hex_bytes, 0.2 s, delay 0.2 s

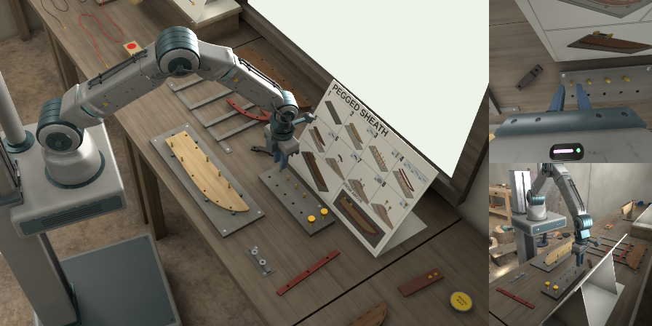R 96 1332 1177, -1 100 0, 55 0 -84, 22. Base. Camera 2190, -1 75 66, 100 1 0

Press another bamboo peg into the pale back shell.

800800800800800800CD9800800800
